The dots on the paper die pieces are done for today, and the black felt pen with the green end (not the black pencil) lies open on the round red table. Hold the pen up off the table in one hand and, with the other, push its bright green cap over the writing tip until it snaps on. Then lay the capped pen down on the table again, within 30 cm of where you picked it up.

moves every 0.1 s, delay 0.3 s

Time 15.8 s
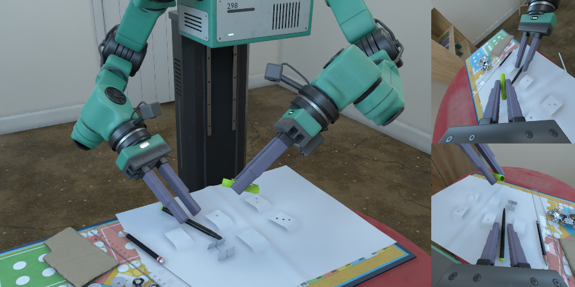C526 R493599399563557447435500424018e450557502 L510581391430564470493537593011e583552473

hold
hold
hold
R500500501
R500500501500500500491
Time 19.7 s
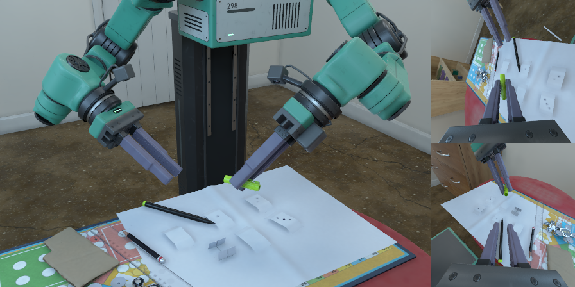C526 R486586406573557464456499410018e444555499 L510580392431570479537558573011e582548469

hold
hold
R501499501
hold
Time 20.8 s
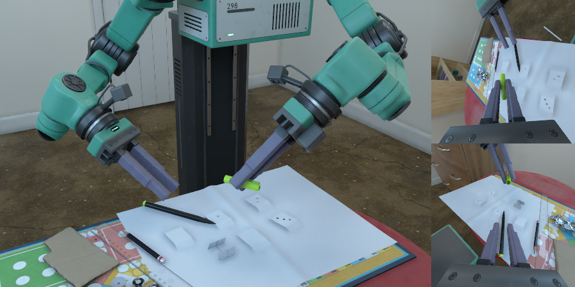C526 R485593407574557465458500409018e445556499 L510580392431570479537558573011e582548469

R505513499
R503510500
R501506501
R500503501
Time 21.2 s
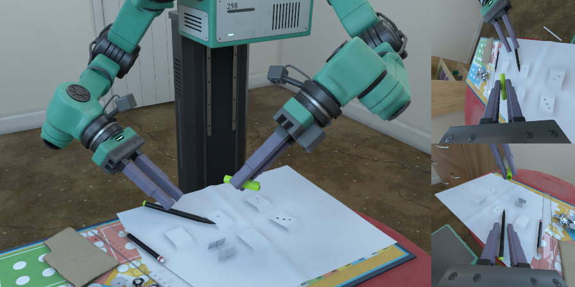C526 R487597406574557465458500409018e446557498 L510580392431570479537558573011e582548469

hold
hold
hold
hold
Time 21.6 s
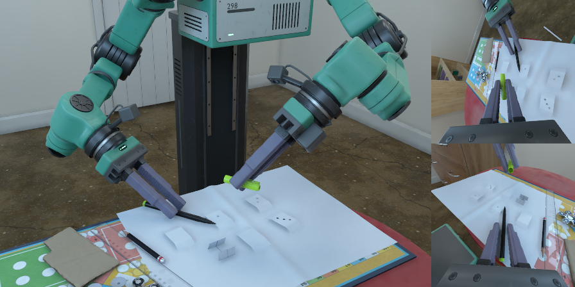C526 R487601405574557465458500409018e447558498 L510580392431570479537558573011e582548469

hold
R500499501500500500491
R500499501500500500491
R500499501500500500491
R501499500500500500495
R501499500500500500495
R500499501
hold
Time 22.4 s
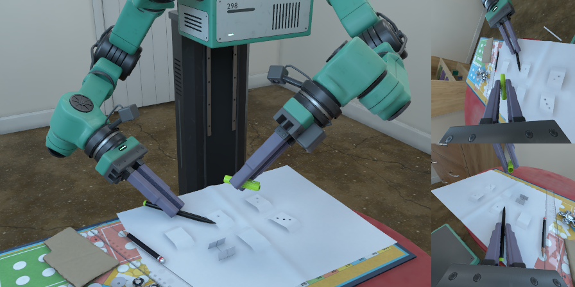C526 R487601406574557465458500409009e447558498 L510580392431570479537558573011e582548469

hold
hold
R501495501 L501500500
R501489501 L501502500499501500500
R500480500 L501502500
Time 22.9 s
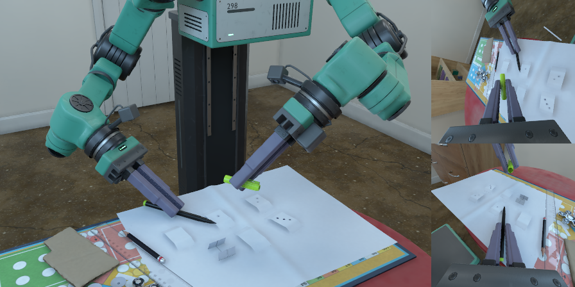C526 R487601405574557465458500409008e447558498 L510580392431570479537558573011e582548469

R501471499499501500500 L501502500499500500500
R502465499498502501500e497496503 L501502499499500500500
R502464498498502501500 L501502499
R502471498498502500500 L500500500499500500500
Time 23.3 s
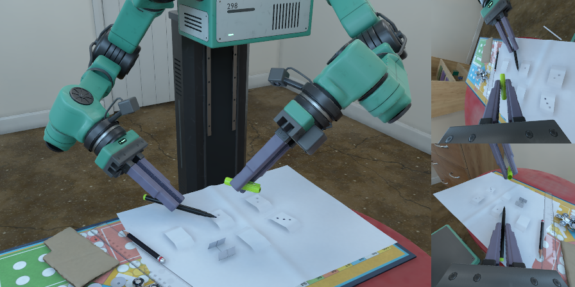C526 R487595405574557465457500410008e445556498 L510581392431569479537559572011e582548469

R502481498 L500499501
R501490499
R501496500499500500500
hold
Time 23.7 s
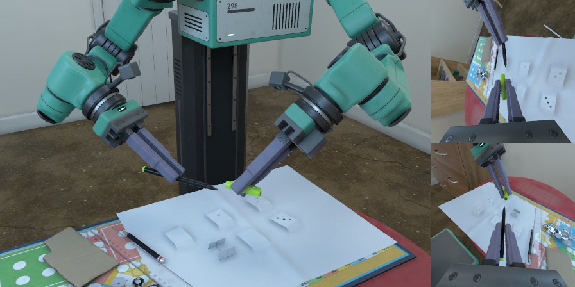C526 R488582404572557461455497411008e444555499 L511582391431569478537560571011e582548469

hold
hold
hold
hold
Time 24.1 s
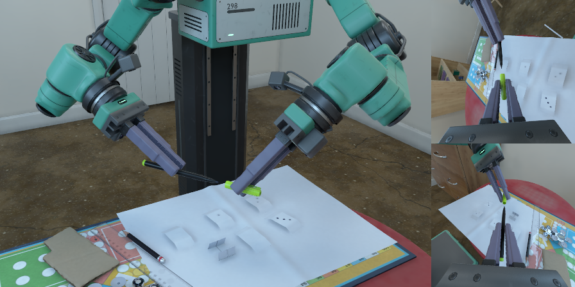C526 R488580404572557461454497411008e444555499 L511582391431569478537560571011e582548470

L494499504
L487499507
L483499509500499500500
L484499509499500500500
L487498507499504499500
L490497504499507498500
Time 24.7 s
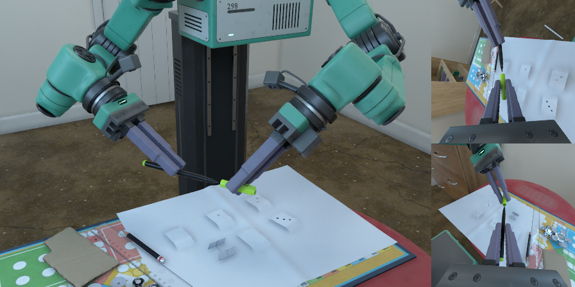C526 R488580404572557461454497411008e444555499 L508582393431569478537560571011e581549470

R500499501 L493498503
L496499503
L498500504
L500501504
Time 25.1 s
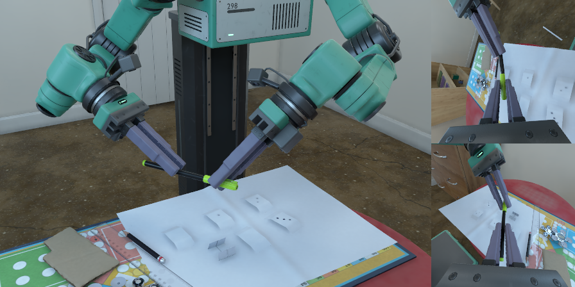C526 R488580404572557461454497411008e444555499 L502582395431570481542560569011e579548468

L500502503500501500500
hold
hold
L501497502
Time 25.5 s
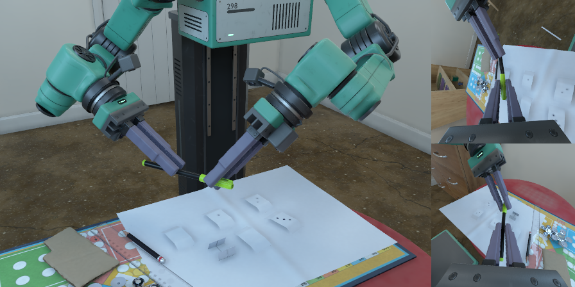C526 R488580404572557461455497411008e443555499 L501582396432570481542560568011e579548469

L501496502
hold
L500499501500497502500
L499501501501494503500
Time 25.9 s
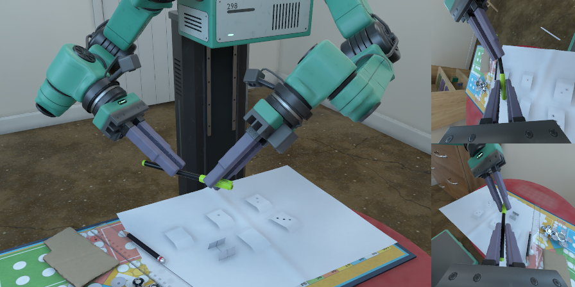C526 R488580404572557461455497411008e443555499 L501582396432570481543560568011e579548469

L498500502501495502500
L496499503
L497499503500499500500
hold
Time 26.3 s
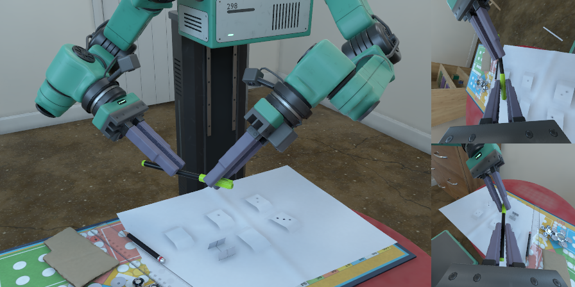C526 R488580404572557461454497411008e444555499 L501582396431569479539560570011e580550470

hold
hold
hold
L496499503
